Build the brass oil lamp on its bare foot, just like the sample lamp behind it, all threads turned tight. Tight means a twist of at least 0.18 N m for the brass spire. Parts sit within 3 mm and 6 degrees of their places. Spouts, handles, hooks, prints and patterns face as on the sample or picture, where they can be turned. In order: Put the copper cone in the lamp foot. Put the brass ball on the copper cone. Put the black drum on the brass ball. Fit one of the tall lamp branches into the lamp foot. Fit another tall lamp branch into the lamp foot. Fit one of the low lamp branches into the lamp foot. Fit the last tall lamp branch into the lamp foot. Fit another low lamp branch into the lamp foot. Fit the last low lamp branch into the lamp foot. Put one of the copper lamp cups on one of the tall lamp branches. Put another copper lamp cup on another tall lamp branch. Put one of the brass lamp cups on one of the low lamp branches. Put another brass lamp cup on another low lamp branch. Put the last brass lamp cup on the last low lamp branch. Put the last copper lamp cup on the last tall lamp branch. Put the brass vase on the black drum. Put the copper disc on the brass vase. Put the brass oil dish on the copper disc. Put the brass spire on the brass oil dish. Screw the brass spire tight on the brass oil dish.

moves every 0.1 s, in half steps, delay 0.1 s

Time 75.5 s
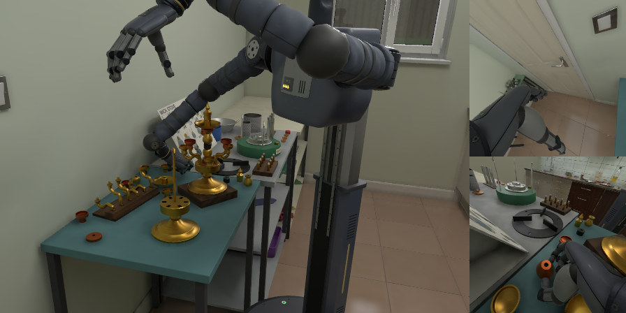C519 R443658649495588547599500511020t516522607i517569608m506545563r490541557l479540552e476568642 L454529452500600500584500554096t515512623i521394624m504394625r487393622l472396602e540515431

R457466414500464500500t501511496i502488495r500502499
R459462412500464500500t501513495i502487494l500501500
R465456412500464500500l500501500
R469450412500464500500t502513495e466486470
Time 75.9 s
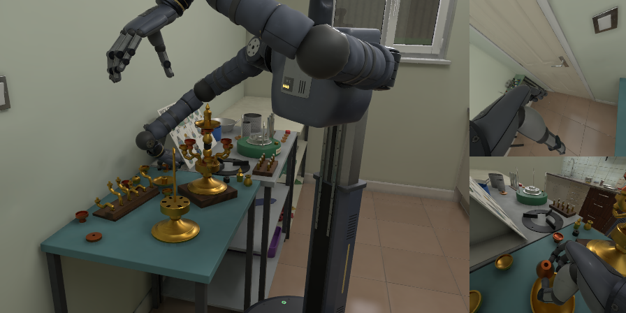C519 R433649628481588543592500540020t516522607i517569608m506545562r490543556l478542551e471569637 L454529452500600500584500554096t515512623i521394624m504394625r487393622l472396602e540515431

R477444414502464500500e458468474
R485438416502464500500e458462476
R495432420500466500500e462458482
R503426426500468500500e464452484
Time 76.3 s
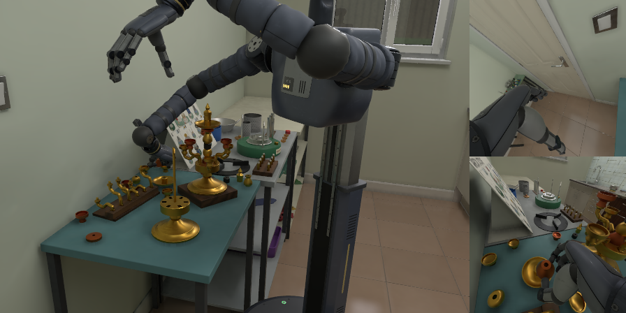C519 R429638611472588538580500560020t517522607i517569608m506545562r490543556l478542551e462561632 L454529452500600500584500554096t515512623i521394624m504394625r487393622l472396602e540515431

R513424432500470500500e468450486
R521422434500472498500e470452482
R527424430500470498500e466446474
R531428426500468500500e460436460
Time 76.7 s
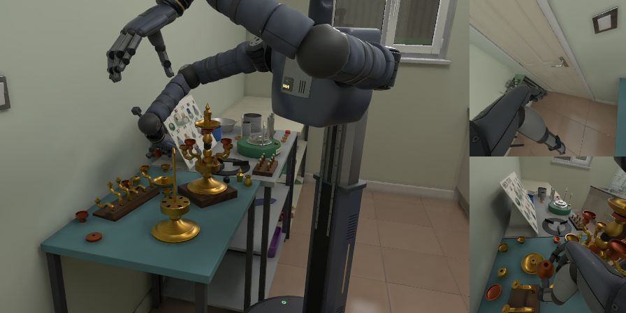C519 R432620594463588529561500579020t517522607i517569608m506545562r490543556l478542551e455550627 L454529452500600500584500554096t515512623i521394624m504394625r487393622l472396602e540515431

R533434422500466500500e461436450
R533440420500466500500e463440438
R533446418500464500500e467446430
R531450418500464498500e473454428
